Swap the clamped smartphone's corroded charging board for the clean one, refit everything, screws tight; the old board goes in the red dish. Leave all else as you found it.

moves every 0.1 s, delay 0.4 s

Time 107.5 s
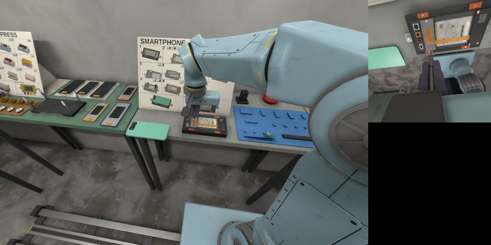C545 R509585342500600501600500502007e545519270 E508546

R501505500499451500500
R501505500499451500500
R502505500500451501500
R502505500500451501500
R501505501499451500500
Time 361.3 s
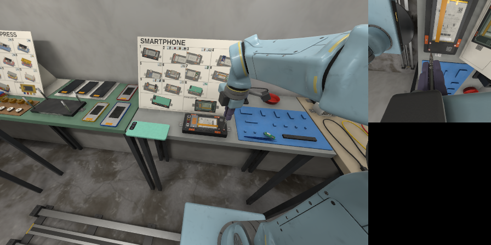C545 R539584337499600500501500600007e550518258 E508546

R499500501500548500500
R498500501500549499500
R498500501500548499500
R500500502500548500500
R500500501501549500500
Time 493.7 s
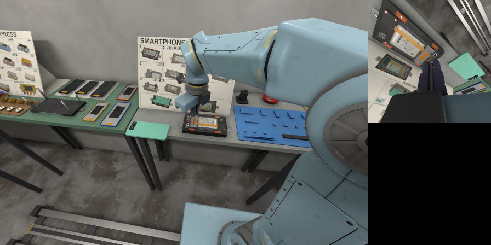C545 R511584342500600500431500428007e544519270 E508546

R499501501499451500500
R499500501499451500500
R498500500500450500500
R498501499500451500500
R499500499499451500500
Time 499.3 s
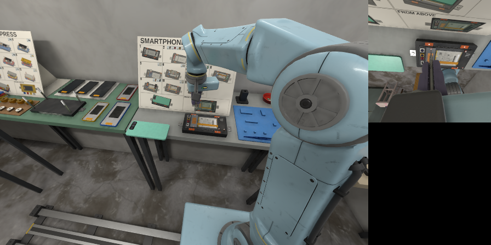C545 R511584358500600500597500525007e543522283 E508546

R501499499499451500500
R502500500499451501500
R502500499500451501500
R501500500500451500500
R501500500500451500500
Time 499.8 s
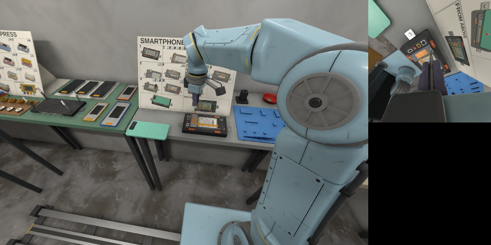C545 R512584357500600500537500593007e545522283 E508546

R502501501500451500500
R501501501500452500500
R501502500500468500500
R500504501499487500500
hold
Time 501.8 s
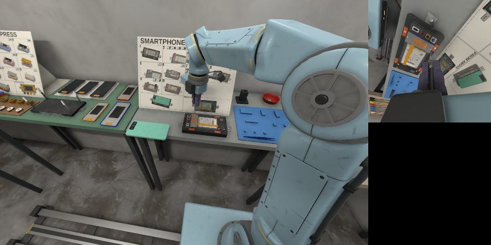C545 R513584357499600499459500591007e547522284 E508546

R498505501499551500500
R498505501500552500500
R499505501500552500500
R499505502500551500500
R499505502500551500500
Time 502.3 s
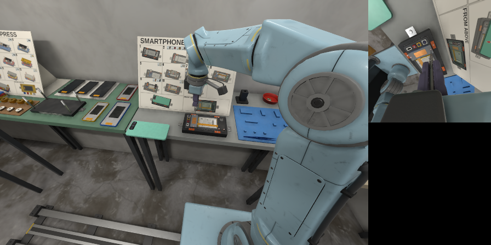C545 R512584357499600501543500591007e545522283 E508546

R499505502500552500500
R500505502500551501500
R500505502500551501500
R500505503499551500500
R501505502499551500500
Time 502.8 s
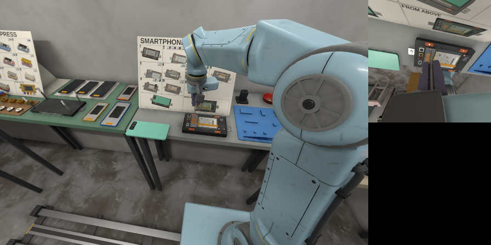C545 R511584358500600502600499508007e543522283 E508546

R501505502500551500500
R501505501501551500500
R501505501500551500500
R502505501500551501500
R502505501500552500500
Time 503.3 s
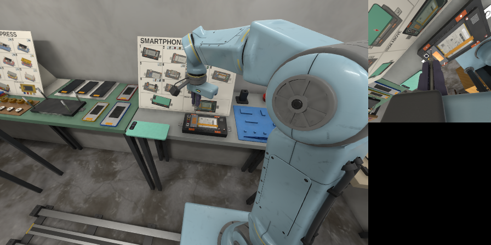C545 R512584359501600501564500423007e541522283 E508546

R502505500500551500500
R502505500500551500500
R502505499501552500500
R501504499500552499500
R501503499500551499500
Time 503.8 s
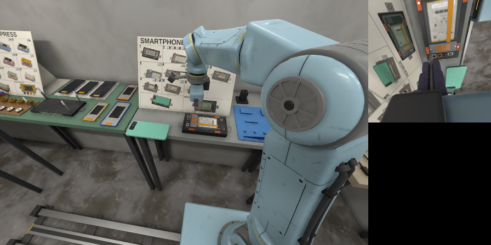C545 R512584359501600500484500401007e540522283 E508546

R499501498500538500500
R496500497501518500500
R496500498500505500500
hold
hold
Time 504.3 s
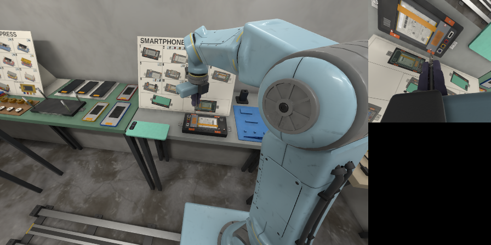C545 R513584358501600499411500454007e538522282 E508546

hold
R501499502500479500500
R503498503500459500500
R503498503499452500500
R501499502499450500500
R499500501500450500500
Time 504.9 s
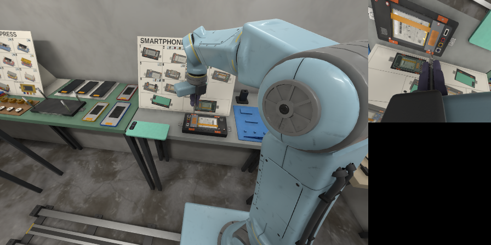C545 R512584358500600499409500457007e538522282 E508546

R499500500500450500500
R499500500499450500500
R498500500499450500500
R498500500500450500500
R499500500500450500500
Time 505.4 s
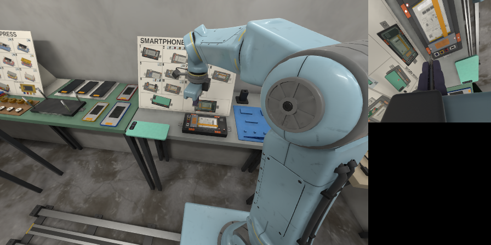C545 R513583359501600500480500402007e540522283 E508546

R499500499500450500500
R499500499500449500500
R499500498500450499500
R499500498500451499500
R499500499499450500500
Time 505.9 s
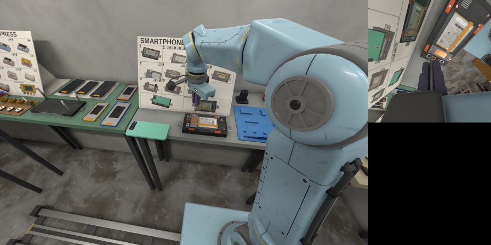C545 R512583359500600501569500427007e542522283 E508546

R500500499499449500500
R500500499500450500500
R500499498500451500500
R501500499500451500500
R501500499500452500500
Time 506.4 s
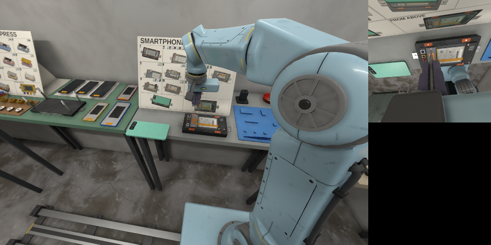C545 R511583358500600501600500505007e543522283 E508546

R502500499500452500500
R501500499499452500500
R501500499499451500500
R502500500500451501500
R502500500500452501500
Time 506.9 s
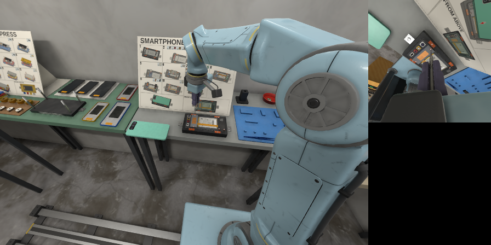C545 R512583357500600501548499588007e545522283 E508546

R501501500500460500500
R501503500500482500500
R500505500500503500500
R500505500500514500500
R499505500500521500500
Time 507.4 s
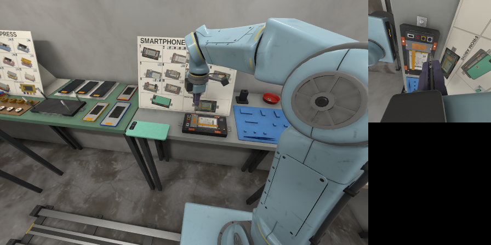C545 R512583357499600500467500594007e546522283 E508546

R498505500500534500500
R498505501499544500500
R498505501499548500500
R498505501500549500500
R498505501501550500500
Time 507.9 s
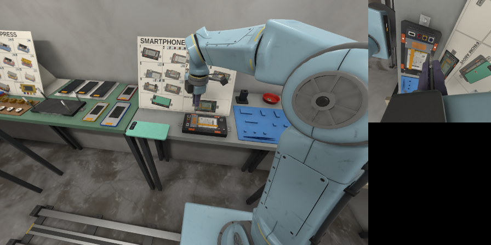C545 R513584357499600501469499595007e546522284 E508546

R498505502500550500500
R499505502500549500500
R499505502500550500500
R499505502500550500500
R500505502500550500500
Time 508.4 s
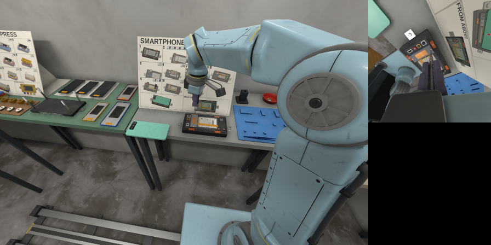C545 R512584357499600501561499579007e544522283 E508546

R500505502500552500500
R500505502500551500500
R501505502500552500500
R502505502500552501500
R501505502500552500500
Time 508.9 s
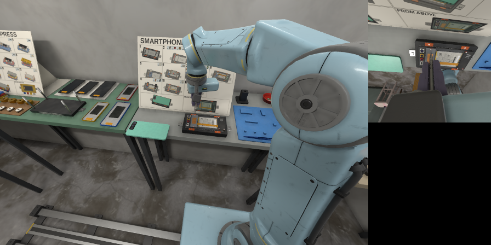C545 R511584358500600501600500507007e543522283 E508546

R501505501500552500500
R502505501500551500500
R502505500500551501500
R502505501499552500500
R502505500499552500500
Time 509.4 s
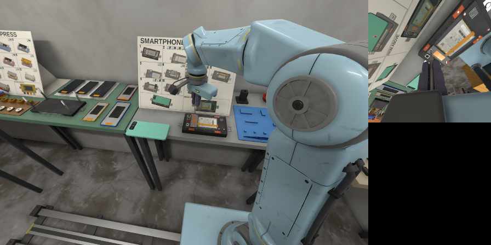C545 R512584359501600501555500416007e541522283 E508546

R502505499500552500500
R501504499501552500500
R501502499500550500500
R499501498499534500500
R497501497
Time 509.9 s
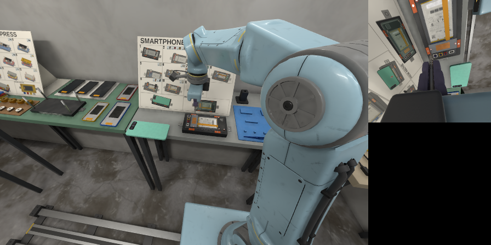C545 R513584359500600500462500407007e539522282 E508546

R496500497500503499500
R498499499
hold
hold
R502499502500480501500
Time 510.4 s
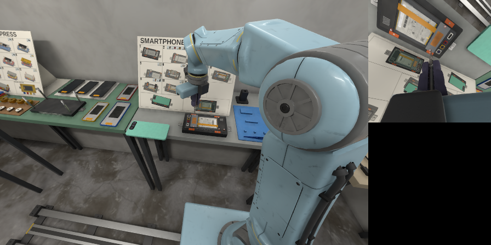C545 R512585358500600499417500444007e538522282 E508546

R504498504500459501500
R503498503500452500500
R499499502499451500500
R498500501499450500500
R499500500500450500500
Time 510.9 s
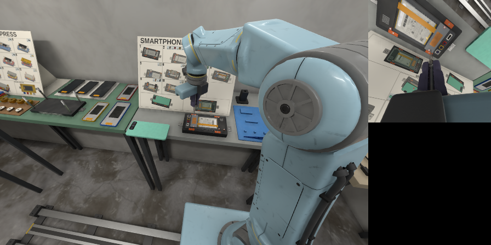C545 R512584358501600499424500435007e539522282 E508546

R499500499500450500500
R499500500500450500500
R497500500499450499500
R498500499499449499500
R499500499500449500500
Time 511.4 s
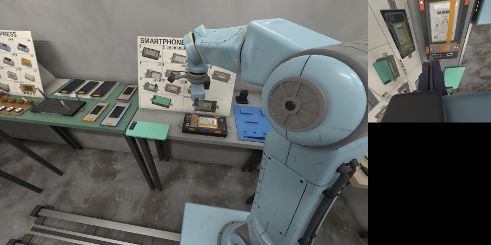C545 R512583358500600501517500402007e541522283 E508546

R500500499500450501500
R499500498500451500500
R500500499500450500500
R500499498500450500500
R500500498500451500500
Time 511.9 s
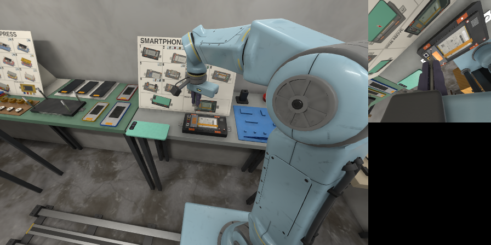C545 R512584358501600501586500449007e542522283 E508546

R500500498500450500500
R502500499500450500500
R501501499500454500500
R500503500
R500505500500500500500
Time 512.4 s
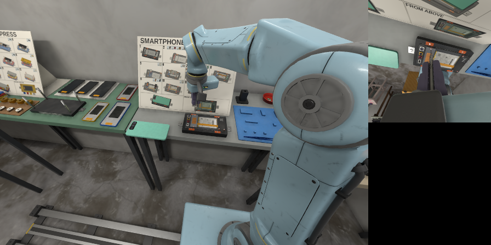C545 R511584357499600501591500541007e544522283 E508546

R500505500500512500500
R500505500500519500500
R500505501499532500500
R500505502499545500500
R499505502499550499500
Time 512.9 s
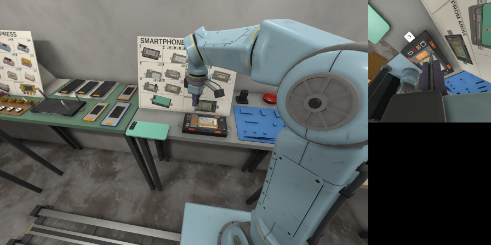C545 R512584357499600501557500582007e545522283 E508546

R499505501500551499500
R500505501500551500500
R501505502499551501500
R501505502499551501500
R500505501500552500500
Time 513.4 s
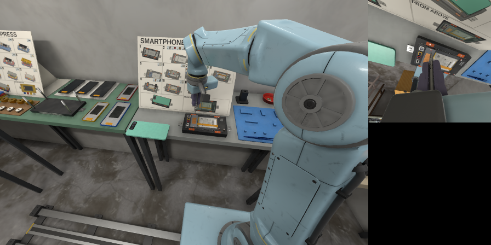C545 R511584358500600501594500533007e543522283 E508546

R501505501500551500500
R501505502499552500500
R502505501499551501500
R501505501500551500500
R501505500500551500500
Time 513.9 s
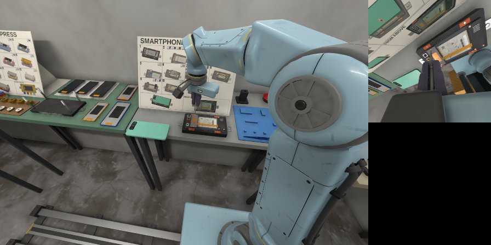C545 R512584358501600502582501442007e541522283 E508546

R501505500500552500500
R502505499501552501500
R501505500500552500500
R501506500500551500500
R501506499500551500500
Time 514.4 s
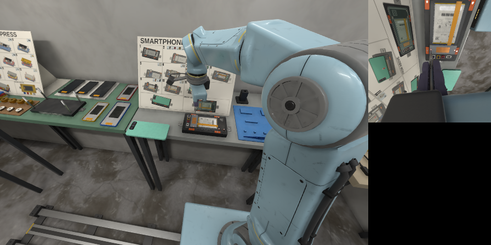C545 R512584359501600500490500401007e539522283 E508546

R500504499501546500500
R500500500500527500500
R500496501500509500500
R500495500
hold
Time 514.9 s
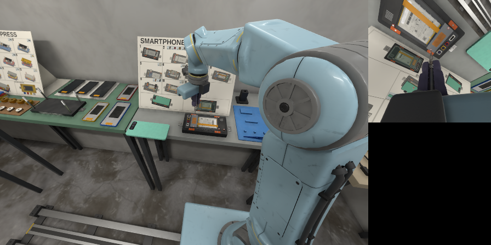C545 R513584358500600499413500451007e538522282 E508546

hold
R500500500500497500500
R500501501500479500500
R500503501500459500500
R500503502499451500500
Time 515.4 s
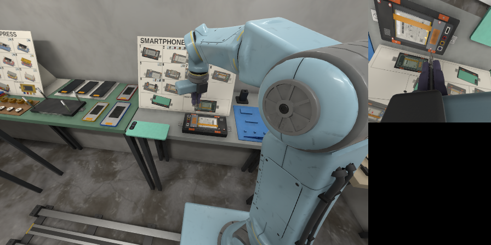C545 R513583358500600499406500465007e538522282 E508546

R499501502499450500500
R498500501500449500500
R499500500500450500500
R499500500499450500500
R498500500499449500500
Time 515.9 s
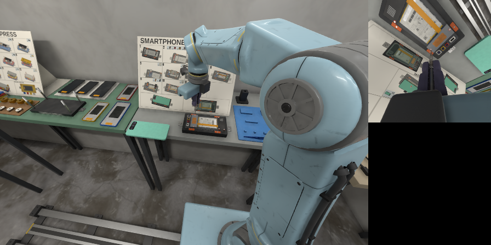C545 R513584359501600499443500418007e539522283 E508546

R498500500500449500500
R499500500500449500500
R499500499500450500500
R499500498500450500500
R499500498500449499500
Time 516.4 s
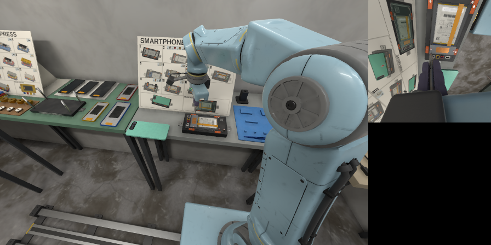C545 R512584359501600500536500407007e541522283 E508546

R499500499499449499500
R499500499499451500500
R500500499500451500500
R500500498500452500500
R500500498500452500500
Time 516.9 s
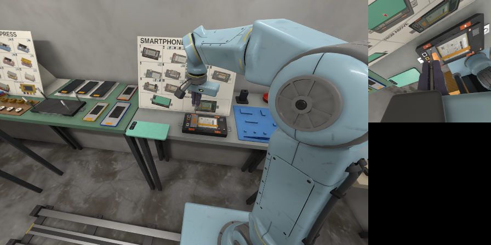C545 R512584358501600501597500476007e542522283 E508546

R501500499500451500500
R501499499500451500500
R501500500499452500500
R501500499499452500500
R502500499500452500500
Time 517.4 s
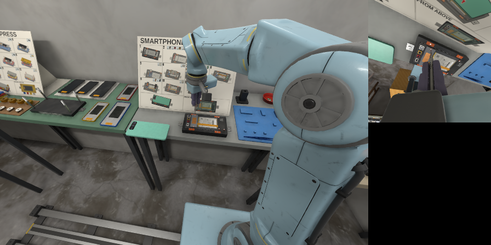C545 R511584357500600501583500556007e544522283 E508546

R502500499500451501500
R501500501499451500500
R501501501499459500500
R501502500500482500500
R501504499501504500500
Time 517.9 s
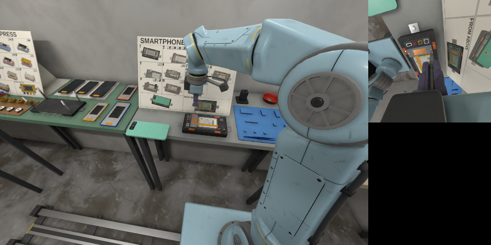C545 R512584357500600500496499600007e546522283 E508546

R499504500500514500500
R499505500499521500500
R498505500500534500500
R498505500500544500500
R498505500500548501500
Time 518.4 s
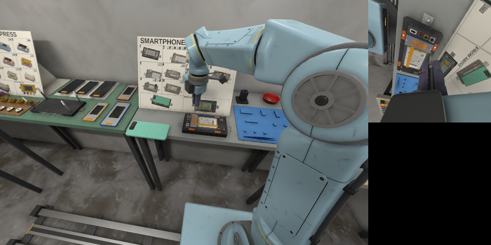C545 R513584357499600500456499590007e547522284 E508546

R498505501500549501500
R498505501500550500500
R498505502499549500500
R498505502500549500500
R499505502500549500500
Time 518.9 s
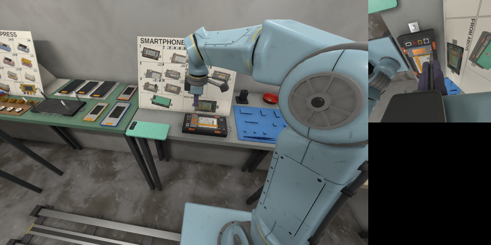C545 R512584357499600501530499595007e545522283 E508546

R500505502500549501500
R500505502500550501500
R500505502500551500500
R500505502500552500500
R500505502500552500500
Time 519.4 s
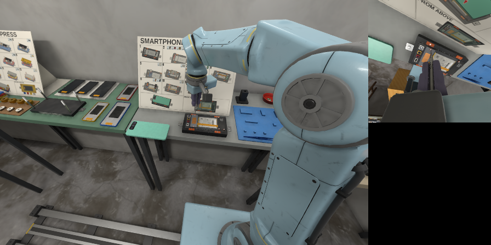C545 R512584358500600501594500534007e543522283 E508546

R500505502500552500500
R501505502500551500500
R502505502500551501500
R502505501500552501500
R501505501500552500500
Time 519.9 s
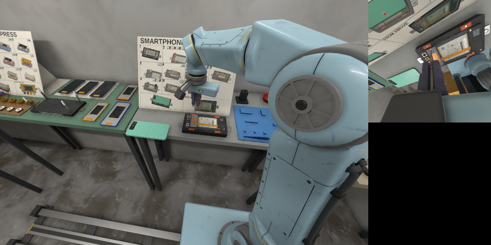C545 R512584358501600501581500442007e541522283 E508546

R502505501500551500500
R502506500500552500500
R502506500500552500500
R502506500500552500500
R502505499500550500500
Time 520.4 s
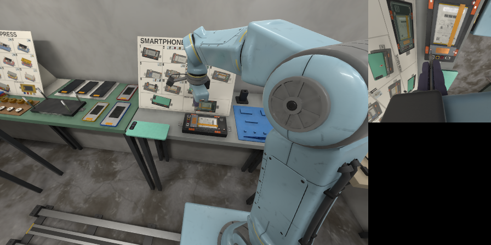C545 R512584359501600500508500400007e540522283 E508546

R500501499501534499500
R500497500501513499500
R500495500
hold
hold
